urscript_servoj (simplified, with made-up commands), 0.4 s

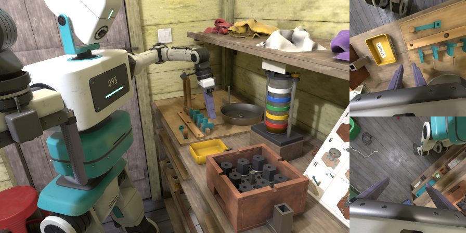R joints 43 111 -9 125 -55 108 -129, 240 -400 1137, 0 0 -100, 34 94 0, 128. L joints 70 88 -66 126 87 -84 64, 376 371 963, 18 -4 -98, -42 90 -11, 31. Torso joints 376. Base. Camera 557 -632 1403, -30 87 -40, 95 30 -7
right: servoj([0.7459, 1.9451, -0.1634, 2.1855, -0.9633, 1.8776, -2.2559])
right: rq_move(0)
left: servoj([1.2164, 1.5302, -1.1476, 2.1979, 1.5193, -1.4671, 1.1127])
left: rq_move(194)
set_torso([0.376])
set_base([0.000, 0.000, 0.0000])

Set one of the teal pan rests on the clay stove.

left: servoj([1.1945, 1.5630, -1.1513, 2.1253, 1.5470, -1.5734, 1.1253])
set_base([0.000, 0.000, 0.0003])
